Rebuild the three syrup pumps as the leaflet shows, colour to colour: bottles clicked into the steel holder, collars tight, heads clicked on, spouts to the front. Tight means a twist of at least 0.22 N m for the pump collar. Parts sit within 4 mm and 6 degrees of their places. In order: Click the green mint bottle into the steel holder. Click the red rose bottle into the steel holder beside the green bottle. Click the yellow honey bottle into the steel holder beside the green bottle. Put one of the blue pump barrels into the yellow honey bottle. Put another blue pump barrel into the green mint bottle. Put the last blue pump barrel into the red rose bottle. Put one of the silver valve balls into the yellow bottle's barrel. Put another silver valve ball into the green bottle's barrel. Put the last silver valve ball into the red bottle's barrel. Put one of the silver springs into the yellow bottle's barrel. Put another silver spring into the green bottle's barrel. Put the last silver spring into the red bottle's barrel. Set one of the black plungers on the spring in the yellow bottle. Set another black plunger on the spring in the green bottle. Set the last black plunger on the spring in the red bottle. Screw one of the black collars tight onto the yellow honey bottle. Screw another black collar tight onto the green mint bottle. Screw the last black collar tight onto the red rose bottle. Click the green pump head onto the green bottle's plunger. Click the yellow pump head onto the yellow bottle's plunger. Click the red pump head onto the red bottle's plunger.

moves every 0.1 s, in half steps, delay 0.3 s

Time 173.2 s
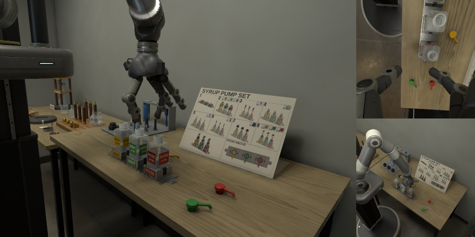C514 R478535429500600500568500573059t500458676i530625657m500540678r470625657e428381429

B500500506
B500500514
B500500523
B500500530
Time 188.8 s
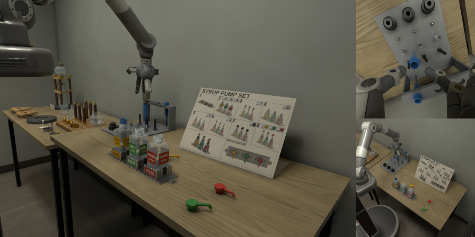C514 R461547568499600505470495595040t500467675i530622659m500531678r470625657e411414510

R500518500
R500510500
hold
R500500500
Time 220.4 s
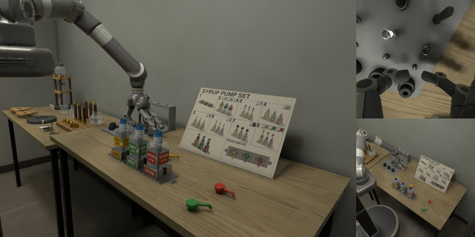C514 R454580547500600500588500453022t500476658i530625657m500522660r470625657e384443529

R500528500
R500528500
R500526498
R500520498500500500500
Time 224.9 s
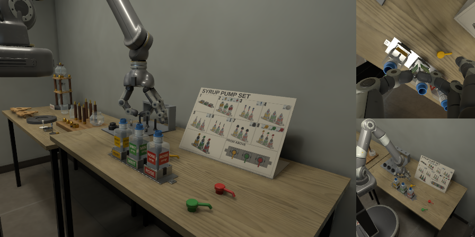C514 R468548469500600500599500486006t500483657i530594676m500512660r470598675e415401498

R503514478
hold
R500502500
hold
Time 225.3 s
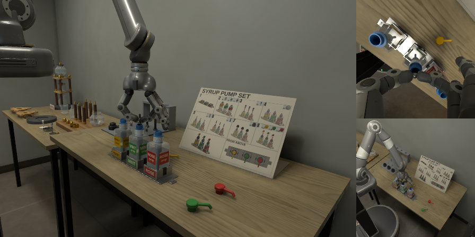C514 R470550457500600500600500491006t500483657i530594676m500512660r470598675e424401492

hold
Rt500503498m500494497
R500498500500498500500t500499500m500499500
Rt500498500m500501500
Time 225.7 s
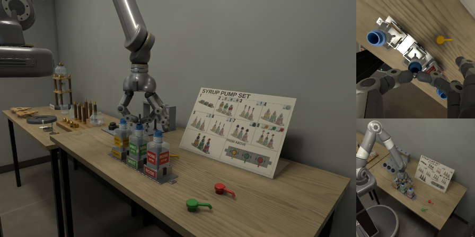C514 R470551457500600500600500491006t500483657i530594676m500512660r470598675e424402493

Rt500497500m500503500
Rt500497500m500504500
Rt500494501i500509496m500508500r500508496
Rt500496500i500519490r500516491
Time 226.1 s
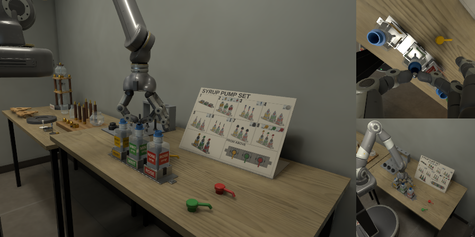C514 R470550457500600500600500492010t500481658i530594676m500514660r470598675e424401493

Rt500498500r500516490
Ri500516489r500511492
Ri500513490r500505496
Ri500511492r500507495
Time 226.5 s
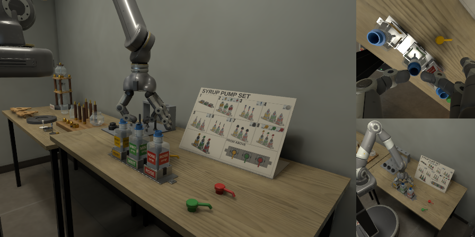C514 R470550457500600500600500492021t500476658i530610668m500521660r470612668e424401493

R500496500r500514488
R498478502500498500500i500503497r500511490
R491462510500490500500i500501499r500507494
R472462536500474500500
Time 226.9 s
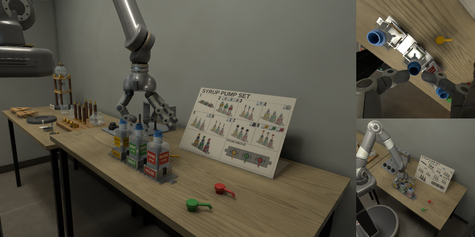C514 R470550457500600500600500491022t500476657i530624658m500522660r470618663e424401492

R452474561500460500500
R440498577500456500500
R435520582500454500500e451494519
R437532583498454500500e460504526
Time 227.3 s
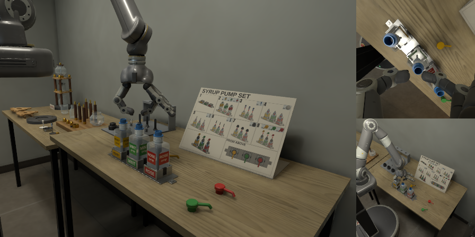C514 R464543464500600500600500510022t500476658i530625657m500522660r470625657e413393490

R437534585500454500500e469506522
R437534583500456502500
R439534583500456500500
R447536589502454500500
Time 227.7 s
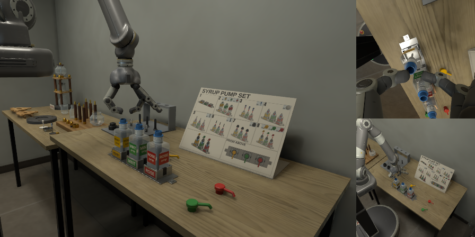C514 R450549483501600500590500544022t500476658i530625657m500522660r470625657e404393495

R459536594502452500500
R472536599502452500500e474536541
R482536603502452502500
R494536604500454502500
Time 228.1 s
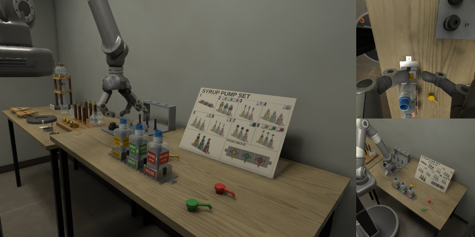C514 R438557502501600499569500573022t500476658i530625657m500522660r470625657e397397502

R506534603500456500500
R512534603502456500500
R512534603502456500500
R512534603502456500500e498556534
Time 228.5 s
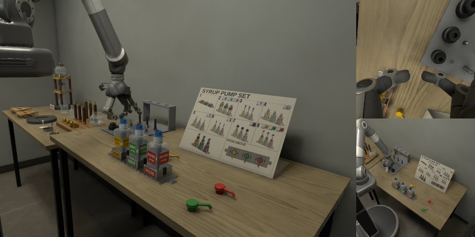C514 R436565525500600499538501592022t500476658i530625657m500522660r470625657e392409512

R512534603502456500500e500560532
R515536597502458498500e506560528
R513536585504462498500e511554523
R509532557504474500500
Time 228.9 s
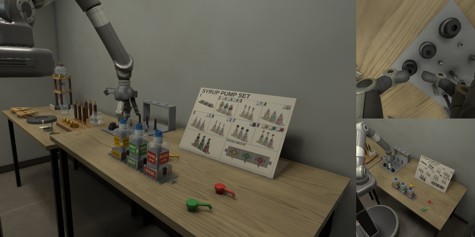C514 R438573548500600499505502600022t500476658i530625657m500522660r470625657e391422520

R504526528502486500500
R502514508
R502504502
hold
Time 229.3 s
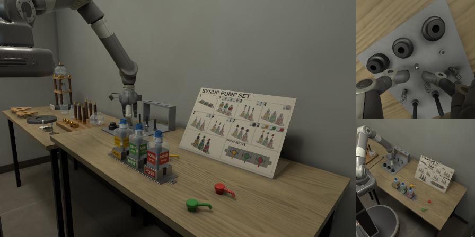C514 R440580561500600499483501599022t500476658i530625657m500522660r470625657e393433524

R500500498
R500502498
R500510498
R500520498
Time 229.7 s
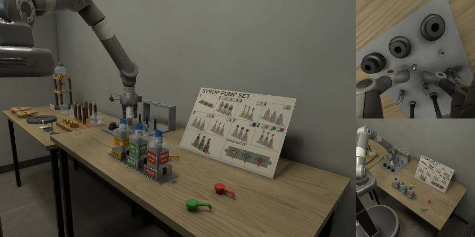C514 R440581562500600500483500599022t500476658i530625657m500522660r470625657e394433525

R500526498
R500526500
R500522500
R500516500
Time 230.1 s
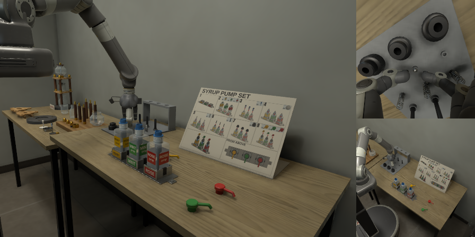C514 R440585561500600500483500599022t500476658i530625657m500522660r470625657e395436525

R500508500
hold
hold
Rt500505501m500495500
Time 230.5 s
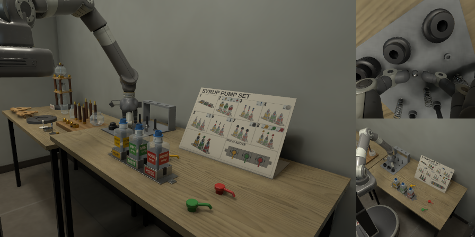C514 R440588562500600500483500599022t500476658i530625657m500522660r470625657e396439526

hold
Rt500505500m500495500
Rt500504500m500495500
Rm500495500
Rt500500499m500495500
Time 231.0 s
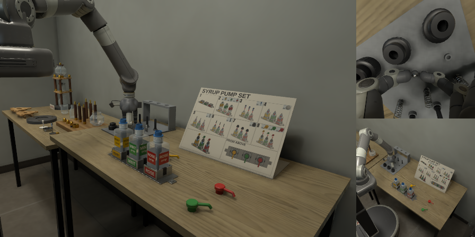C514 R440588562500600500483500599014t500480658i530625657m500517660r470625657e396438526

Rt500498499m500498499
Rt500502498i500498502m500496497r500499501
Rt500505497i500493506m500492495r500495504
Rt500508496m500490494r500491508
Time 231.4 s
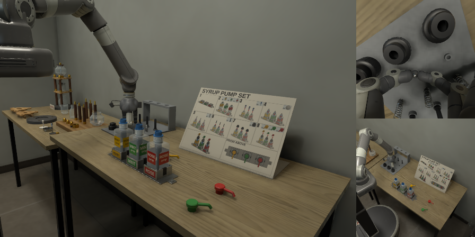C514 R440588562500600500483500599009t500481658i530625657m500514661r470625657e396438526

Rt500507497i500493506
Ri500492506m500490495r500492506
Rt500507497i500492506r500492506
Ri500492506m500489495r500492506
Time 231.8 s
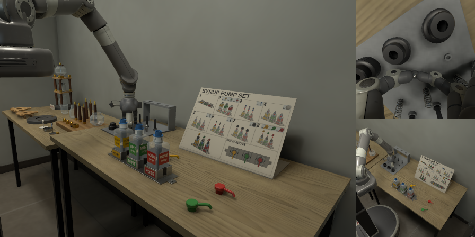C514 R440588562500600500483500599007t500483657i530619662m500513659r470619662e396438526

Ri500492506m500490495r500492506
R500498498
R502482498
R502462492
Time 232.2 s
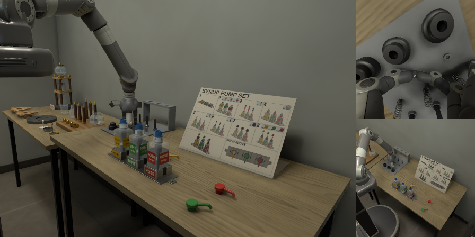C514 R440588562500600501483499599006t500482658i530615665m500512660r470615666e396438526

R507440476t500508496m500489494
R514428457500502500500e495434476
R526432435
R530442422498504500500
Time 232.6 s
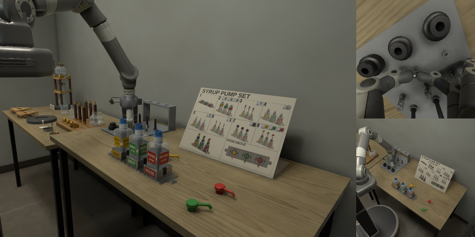C514 R441580559500600500483500599006t500483658i530608670m500512660r470608670e396431523

R535454412
R535462408498502502500
R535464406498502502500e534452458
R535464408498504500500e528456460
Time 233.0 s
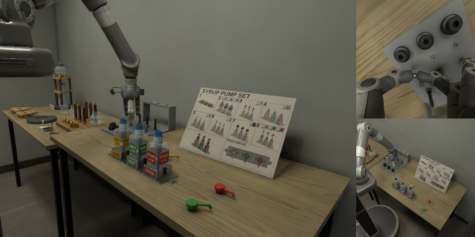C514 R448567543501600501486499599005t500483658i530608670m500512660r470608670e400415515

R535464408498504500500e531458456
R535466406e533460454
R535470404498502500500e533464452
R535472406498504500500e533468452
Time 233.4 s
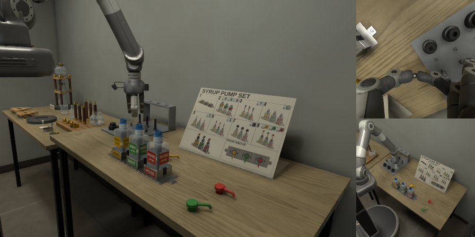C514 R455559522501600500488500599005t500483658i530608670m500512660r470608670e408405505

R535474404e533474452
R537478404500504500500e535478452
R538484402
R538488402498504502500
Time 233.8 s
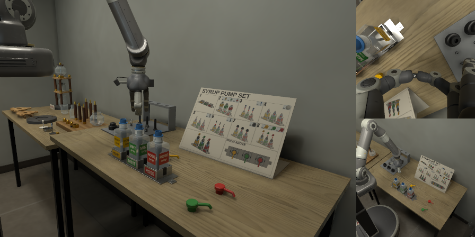C514 R464552501501600500489500599005t500483658i530608670m500512660r470608670e416397493

R538490402
R536492402498502500500
R536494402500504500500e537496452
R538494402500504500500
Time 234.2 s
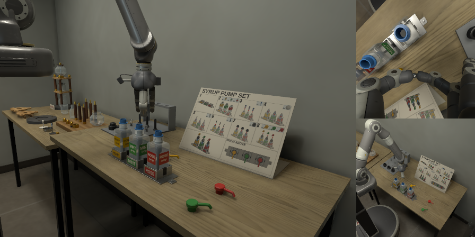C514 R472549480500600500492500600005t500483658i530608670m500512660r470608670e425393481

R538496402
R537496404498504500500
R535498404
R531502416e532510460
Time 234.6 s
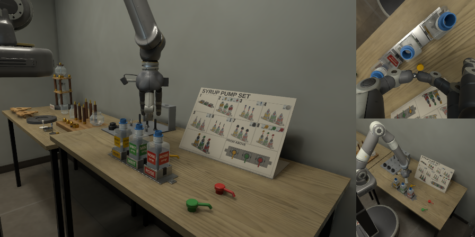C514 R480548458500600500494500600005t500483658i530608670m500512660r470608670e434393469

R521510443500502498500e528514474
R512516471e521514485
R505512490e512510495
Re502502500
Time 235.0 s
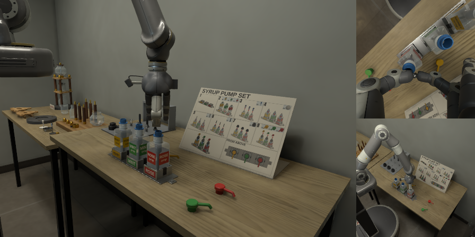C514 R487549440500600500496500600005t500483658i530608670m500512660r470608670e441395461

hold
hold
Rt500505498m500492496
Rt500501499m500497499
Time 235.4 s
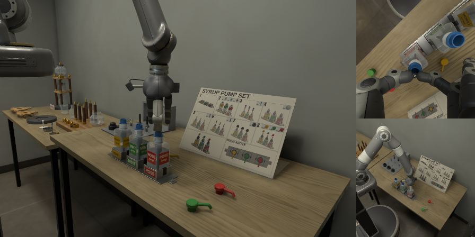C514 R488551439500600500496500600005t500483658i530608670m500512660r470608670e443396460

Rt500499500m500501500
Rt500498500m500502500
Rt500497499m500503499
Rt500495500i500501499m500505500r500501499
Rt500490500i500508494m500510500r500508494
